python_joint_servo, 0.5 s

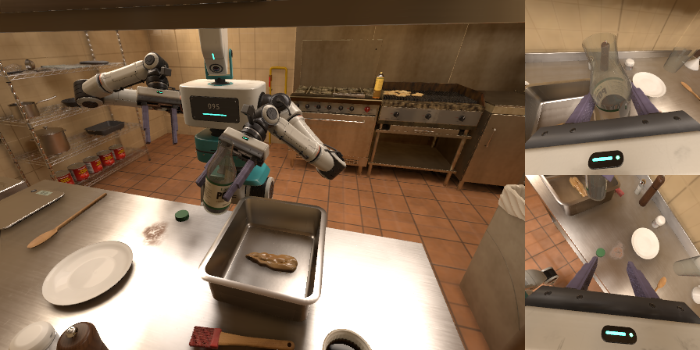R joints 104 40 -63 134 -89 96 -134, 378 -82 252, 51 25 -82, 69 -68 22, 70. L joints 45 46 -26 130 -136 80 50, 555 184 216, 83 -29 -48, -19 -95 25, 71. Torso joints 372. Camera 1012 435 536, -84 -24 -49, -27 96 -1
right.servo_j([1.815, 0.703, -1.091, 2.344, -1.559, 1.677, -2.342])
right.gripper.move(0.070)
left.servo_j([0.790, 0.804, -0.451, 2.264, -2.382, 1.391, 0.870])
left.gripper.move(0.071)
torso.move(0.372)

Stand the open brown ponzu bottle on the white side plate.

left.servo_j([0.967, 0.579, -0.707, 2.086, -2.566, 1.428, 0.750])
left.gripper.move(0.061)
